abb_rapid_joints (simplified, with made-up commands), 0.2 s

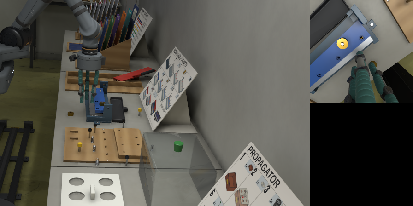R joints -45 65 24 119 -11 43 -34, 471 0 70, 1 0 -100, 3 -100 0, 35. Torso joints 712. Base. Camera 394 -1759 742, 19 92 -35, 98 -16 12
MoveAbsJ [-44.9,65.5,24.1,118.5,-10.6,43.0,-34.0], v10, fine, tool0;
g_MoveTo 35.5;
Set_torso [711.6];
Set_base [0.0,0.0,0.0];

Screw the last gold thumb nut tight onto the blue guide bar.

MoveAbsJ [-45.4,67.1,22.6,124.0,-10.5,38.7,-42.6], v150, fine, tool0;
